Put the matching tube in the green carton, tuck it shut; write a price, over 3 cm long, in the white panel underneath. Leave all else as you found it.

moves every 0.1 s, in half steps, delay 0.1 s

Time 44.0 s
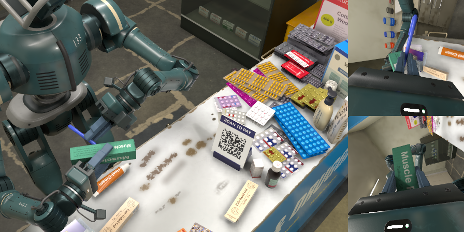C547 R468709411555488583496598517047e383752404 L453709418431552449545585526009e516723502

L496514500
L501516502
L505514501
L510510501
L513506502
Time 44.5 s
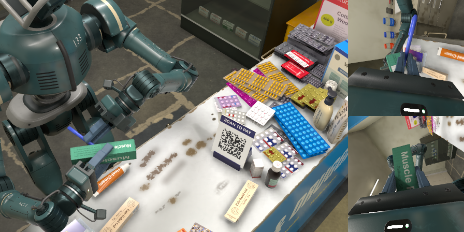C547 R468709412555488583496598517047e383752404 L453712419431552449545586525009e516725503

L514502501
L513498499
L511498498
L507498500
L502498508
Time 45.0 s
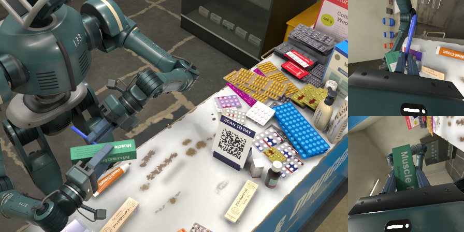C547 R468709412555488583496598517047e383752404 L455711419431552450545585526009e516725504

L503498517
L523506526
L545514529
L558520531
L554518528
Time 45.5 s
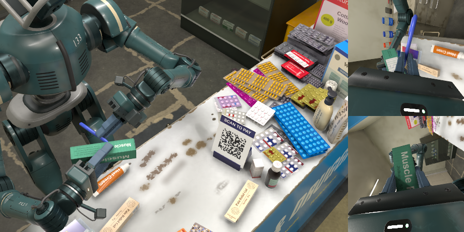C547 R468709412554488583496598517047e383752404 L461713425431552449545585526009e519726510

L535512519
hold
hold
hold
hold
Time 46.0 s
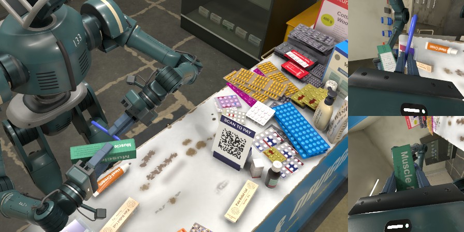C547 R468709412554488583496598517047e383752404 L467715428431552449545585526009e520728517

L509504507505494501500
L518508515511488503500
L529514525515480502500
L536518530521474504500
L540520532524470505500
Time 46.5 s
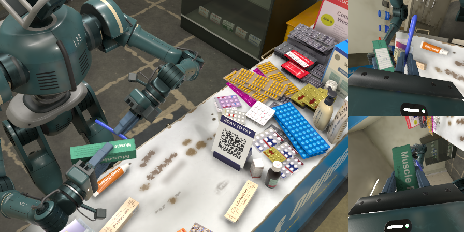C547 R468709412554488583496598517047e383752404 L472717432436555447540583538009e522728521

L540522532524470505500
L540524532523470503500
L539526530523470503500
L541528529524470505500
L541528529522472506500
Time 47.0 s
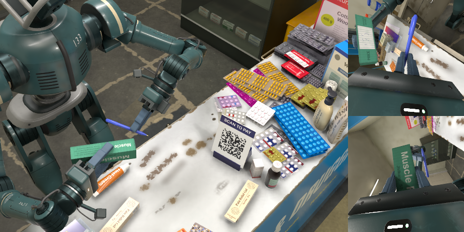C547 R468709412554488583496598517047e383752404 L484724441450565443520573566009e525725537

L542526531524472505500
L540526532524470505500
L540526532523470503500
L540528532523472503500
L540526532524472505500
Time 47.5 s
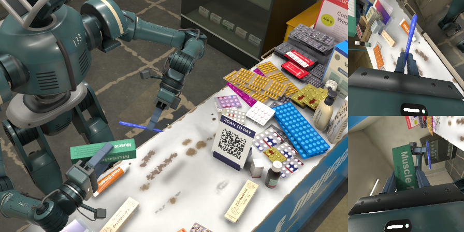C547 R468709412554488583496598517047e383752404 L494730449461574445499559581009e526722545

L540526532524470505500
L540526532523470503500
L540528532523470503500
L540528532524470505500
L540526532524470505500
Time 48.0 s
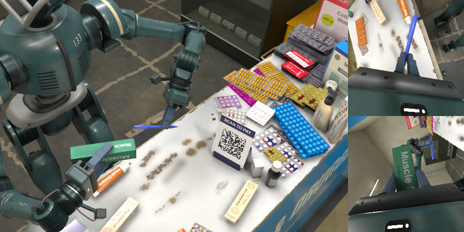C547 R468709412554488583496598517047e383752404 L504738458472583452473541587009e525719553

L540526532524470505500
L538526533524472505500
L539526535523472503500
L539526535521470504500
L539526535521470504500
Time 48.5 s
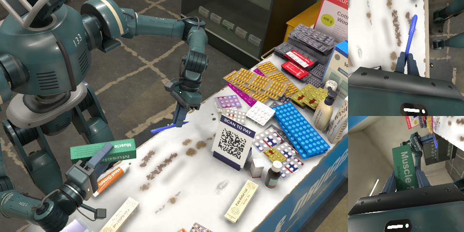C547 R468709412554488583496598517047e383752404 L515745467480591464448521583009e525717557

L538526533524470505500
L539530535524470505500
L539536535521470504500
L538542533517474501500
L534548529513476499500
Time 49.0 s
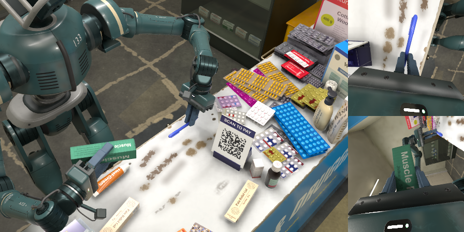C547 R468709412554488583496598517047e383752404 L525753476483596477426503567009e524716561

L524548521508482498500
L518542515504488500500
L510528508502494499500
L502516503500498500515
L499506498
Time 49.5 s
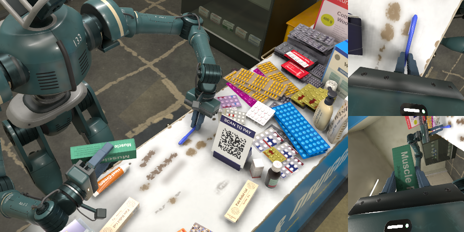C547 R468709412554488583496598517047e383752404 L530763481486597481419500558011e523717564

hold
L500500500
hold
L500500500
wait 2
R502504503493498497500 L497486495
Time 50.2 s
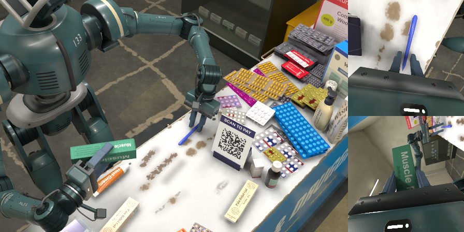C547 R468709412554488583496598517047e383752404 L530764481486597481419500558024e523717564

R505508509486496492500 L491472489498498501500
R510514513477494488500 L487454482
R514516515472492484500 L486442480496496500508
R515518517468492482500 L494432494490492503500
R515518517466492483500 L504432514485488506516
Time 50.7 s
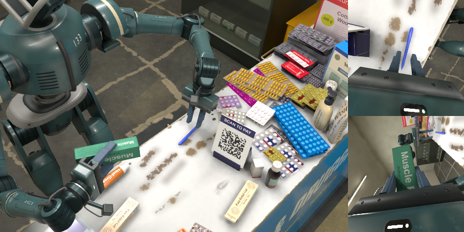C547 R470712415549498587506600499047e387750403 L528753477486596478417501556031e524716561

R516520519467492484500 L518436538482484509500
R515520517469492483500 L527444554478482511514
R515520517468492482500 L535450563477480512500
R514518515466490483500 L534452561477480512508
R516518516467490484500 L530460550480484510500
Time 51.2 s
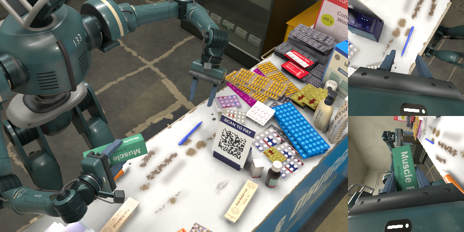C547 R474717419544517588523593471047e392746401 L534737490484589458409503542059e518706579

R517518513469492483500 L522472536488488507500
R517522513469492483500 L511486519493494504500
R515522514468492482500e515496502
R516522516468492482500 L500500500
R518522515469492483500
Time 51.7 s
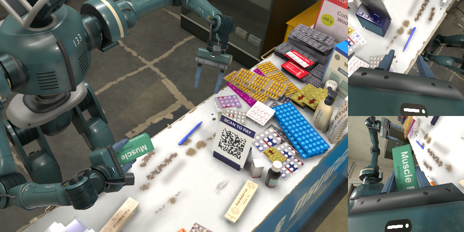C547 R478723423540535584540576449047e396743401 L537732496483584449406503535060e511697589

R520524514467492484500
R521526515468492482500
R521528515468492482500
R522530517469492483500
R523534519469492483500
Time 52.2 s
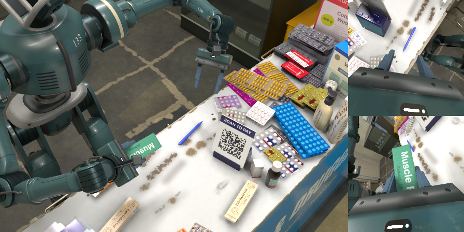C547 R484730427541552574555550434047e399742401 L537732496483584449406503535060e511697589

R526538520469492483500
R530544519466492483500
R534550522468492482500
R536558525469492483500
R538564529469492483500e510520524
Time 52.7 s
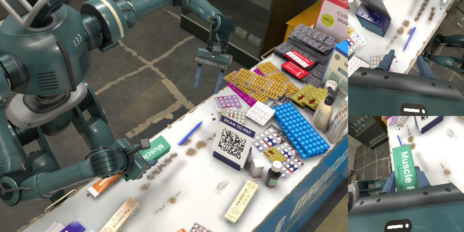C547 R492742433546565561567520428047e401743403 L537732496483584449406503535060e511697589

R536566532473494486500
R531562537479496489500
R523552535490498494500
R517540532496500498500
R509532523
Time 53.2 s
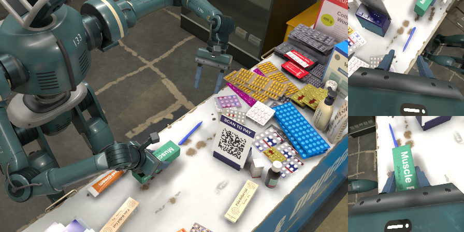C547 R500758442549571550571500430047e403748409 L537732496483584449406503535060e511697589

R504528514
R501520506
R501514502
hold
hold
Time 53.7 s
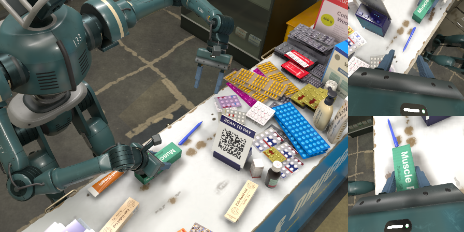C547 R501763445550571550571500430047e403751412 L537732496483584449406503535060e511697589

hold
hold
R499500498500500500510
hold
R500500500
hold
